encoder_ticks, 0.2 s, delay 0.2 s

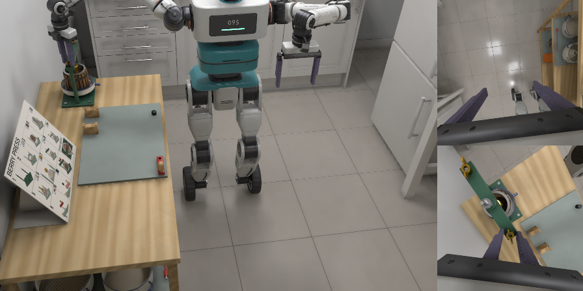R joints 44 137 -78 83 -54 74 166, 53 -715 237, 0 0 -100, 66 75 0, 35. L joints 114 34 -92 83 -71 103 -128, 492 181 334, 0 0 -100, 0 -100 0, 128. Torso joints 385. Base. Camera 1966 -377 1354, -74 13 -66, 16 99 1
2554,3612,1155,2996,1429,2895,3936,35,3346,2432,998,2997,1238,3222,586,128,385,0,0,2048

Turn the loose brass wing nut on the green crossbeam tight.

2596,3607,1167,2997,1388,2924,3755,54,3347,2432,999,2996,1239,3223,585,128,384,0,0,2048
